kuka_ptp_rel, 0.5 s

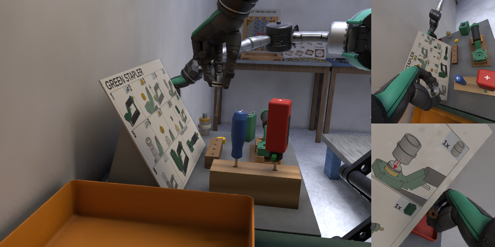R joints 100 39 -102 73 -129 57 -109, 713 -262 884, 13 -5 -99, 93 -34 14, 22, tips 15 30 124, 21 65 125, 4 69 126, -12 62 122, -28 64 109. L joints -62 146 80 52 127 -78 -56, 643 209 1069, 4 9 -100, -32 95 7, 23, tips 14 -23 124, 24 -60 126, 6 -62 125, -11 -43 56, -22 -42 51. Torso joints 214. Base. Camera 805 917 1186, -13 -95 -27, -99 13 2

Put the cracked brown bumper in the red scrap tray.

R: PTP_REL {A1 -4.16, A2 -1.34, A3 -1.21, A4 -2.47, A5 -3.45, A6 -3.69, A7 3.26}
R: GRIP(6.9)
L: PTP_REL {A1 0.04, A2 -0.10, A3 0.00, A4 0.16, A5 -0.01, A6 0.03, A7 0.05}
L: GRIP(7.7)
